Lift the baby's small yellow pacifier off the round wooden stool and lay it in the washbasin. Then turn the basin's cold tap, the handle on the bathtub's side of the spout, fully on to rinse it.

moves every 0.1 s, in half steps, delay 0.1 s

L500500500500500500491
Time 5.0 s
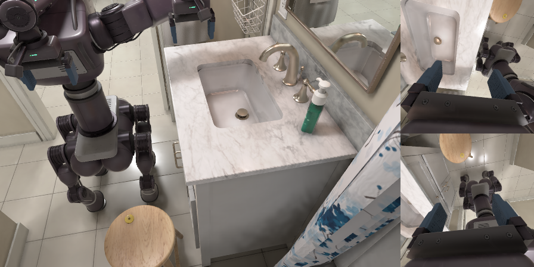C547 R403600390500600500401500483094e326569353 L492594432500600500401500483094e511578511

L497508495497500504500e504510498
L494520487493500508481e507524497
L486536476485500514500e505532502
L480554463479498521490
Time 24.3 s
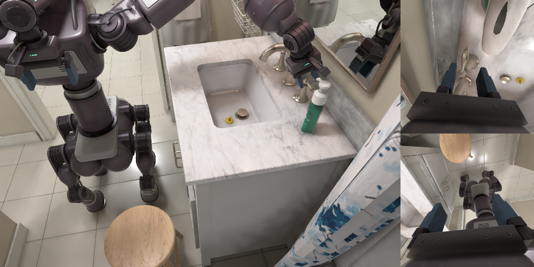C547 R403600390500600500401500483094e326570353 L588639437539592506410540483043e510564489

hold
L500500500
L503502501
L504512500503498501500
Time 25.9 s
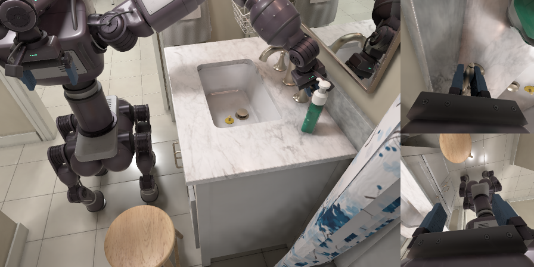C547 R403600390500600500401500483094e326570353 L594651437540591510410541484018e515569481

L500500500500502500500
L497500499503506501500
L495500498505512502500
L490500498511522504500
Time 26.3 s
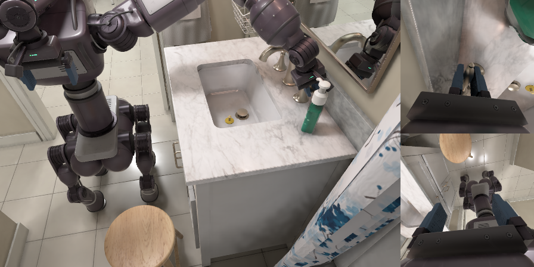C547 R403600390500600500401500483094e326570353 L594651437540591509410541485018e515569481

L486502498515530504500e497502512
L484502499517534503500e497500512
L485502501518536505500
L483502502518536505500
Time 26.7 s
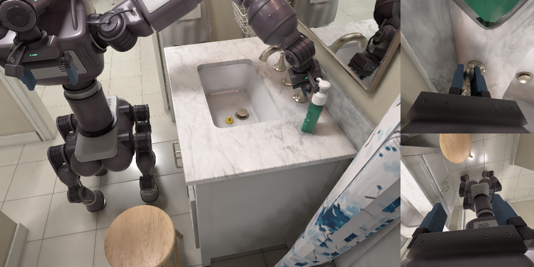C547 R403600390500600500401500483094e326570353 L591651437541591510409540511018e514569483

L484504503519534506500
L485504505519534506500
L485504505519534506500
L486506507517536507500
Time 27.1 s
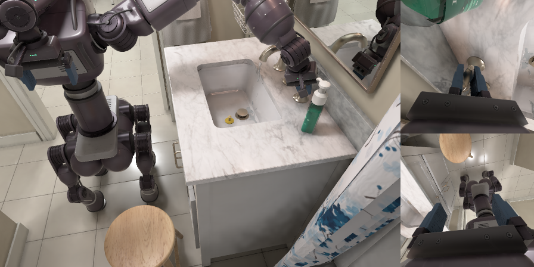C547 R403600390500600500401500483094e326570353 L588651438542590510415535539018e513567485

L486506507519536506500
L486506509519534506500
L486506509519534506500
L487506511519534506500
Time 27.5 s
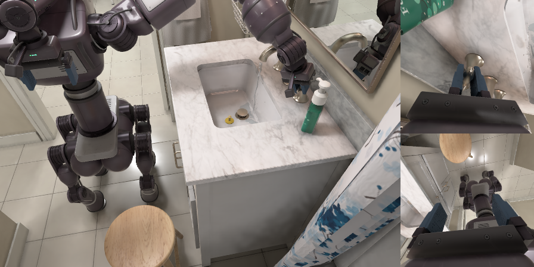C547 R403600390500600500401500483094e326570353 L586651439542590510427526563018e512566487

L489506510519534506500
L490506512519534506500
L490506512521534506500
L491506513521534506500e498502510
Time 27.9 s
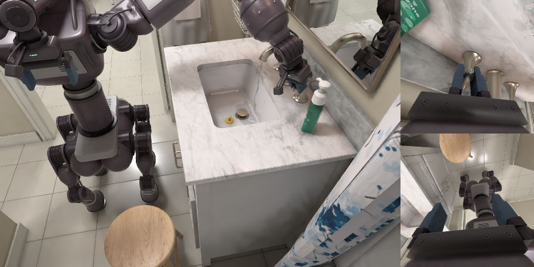C547 R403600390500600500401500483094e326570353 L584651441542590511443517580018e511564488

L493506512519534506500
L494506514519534506500
L495504513519534506500
L496504511515526504500
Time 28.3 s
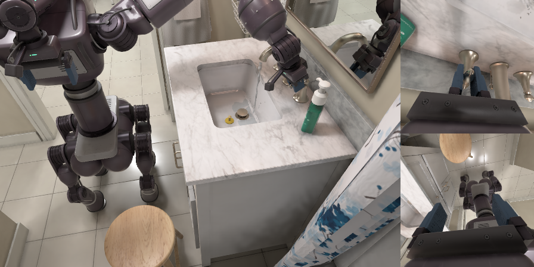C547 R403600390500600500401500483094e326570353 L582651444542590511468503595017e510564490

L496504511511518504500
hold
hold
hold
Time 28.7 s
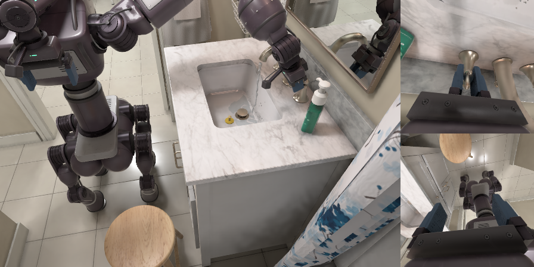C547 R403600390500600500401500483094e326570353 L582651444541590511478498598017e510564491

hold
hold
hold
hold
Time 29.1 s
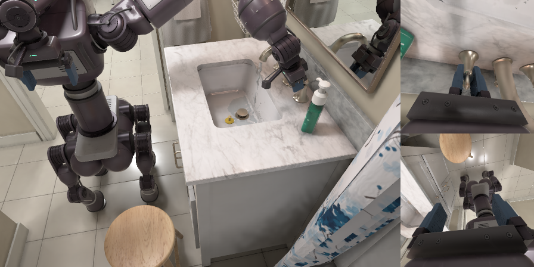C547 R403600390500600500401500483094e326570353 L582651444541590511478498598017e510564491

hold
hold
hold
hold
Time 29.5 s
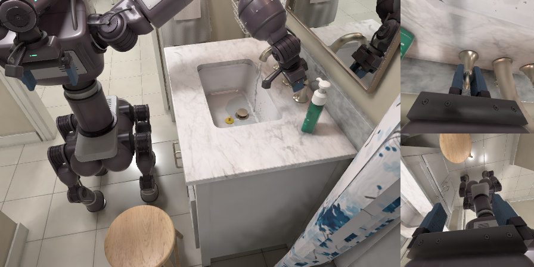C547 R403600390500600500401500483094e326570353 L582651444541590511478498598017e510564491

hold
hold
hold
hold
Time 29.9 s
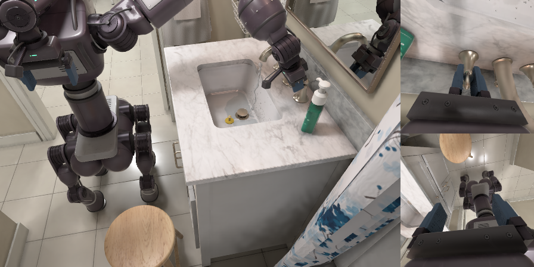C547 R403600390500600500401500483094e326570353 L582651444541590511478498598017e510564491

hold
hold
hold
hold
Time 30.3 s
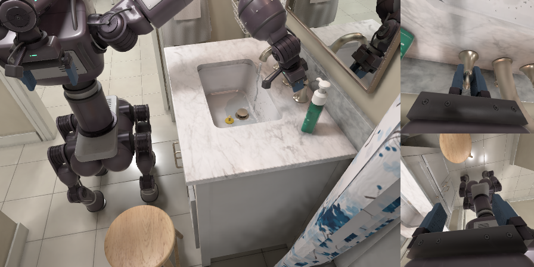C547 R403600390500600500401500483094e326570353 L582651444541590511478498598017e510564491

hold
hold
hold
hold
